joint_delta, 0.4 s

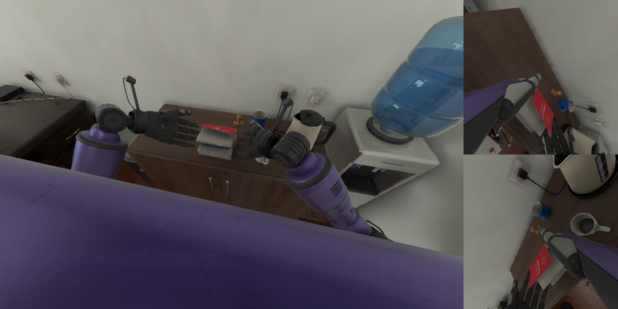R joints 29 12 -50 127 18 -74 152, 623 160 202, 27 96 -6, 56 -21 -80, 54, tips 98 182 130, 47 255 166, 8 269 179, -31 254 170, -69 215 149. L joints 3 29 8 134 62 -81 111, 622 265 196, 27 -95 -15, -56 -28 78, 52, tips 97 -182 130, 47 -251 169, 8 -269 178, -31 -253 170, -70 -215 149. Torso joints 474. Camera 120 16 682, 59 13 -80, 22 -98 0

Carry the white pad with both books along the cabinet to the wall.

R491477486477473522511501t500500500i500500500m500500501r500500500 L494479477505474516510501t500500500i500500500m500500500r500500500l500500500
